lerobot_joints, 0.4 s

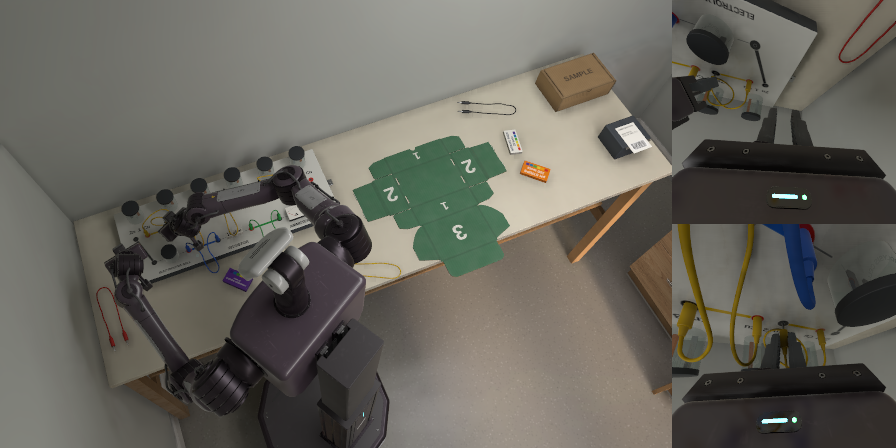R joints 65 20 -87 67 -36 -43 113, 686 -64 926, 64 0 -76, 0 100 0, 11. L joints 25 7 -13 88 -33 -67 34, 668 109 1014, 62 -16 -76, 25 97 0, 20. Torso joints 838. Base. Camera -280 270 2612, 28 -36 -89, -79 -62 0
{"right_j1.pos": 64.9, "right_j2.pos": 19.8, "right_j3.pos": -86.6, "right_j4.pos": 67.3, "right_j5.pos": -36.2, "right_j6.pos": -42.9, "right_j7.pos": 113.0, "right_grip.pos": 10, "left_j1.pos": 25.5, "left_j2.pos": 6.6, "left_j3.pos": -12.9, "left_j4.pos": 87.8, "left_j5.pos": -32.8, "left_j6.pos": -67.0, "left_j7.pos": 33.8, "left_grip.pos": 18, "t1.pos": 837.6, "forward.pos": 0.0, "left.pos": 0.0, "turn_left.pos": 0.0}

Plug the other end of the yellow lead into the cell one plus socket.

{"right_j1.pos": 64.2, "right_j2.pos": 19.0, "right_j3.pos": -87.3, "right_j4.pos": 65.5, "right_j5.pos": -34.6, "right_j6.pos": -42.2, "right_j7.pos": 112.0, "right_grip.pos": 0, "left_j1.pos": 25.6, "left_j2.pos": 6.6, "left_j3.pos": -12.9, "left_j4.pos": 87.6, "left_j5.pos": -32.7, "left_j6.pos": -66.9, "left_j7.pos": 33.8, "left_grip.pos": 18, "t1.pos": 837.4, "forward.pos": 0.0, "left.pos": -0.1, "turn_left.pos": 0.0}
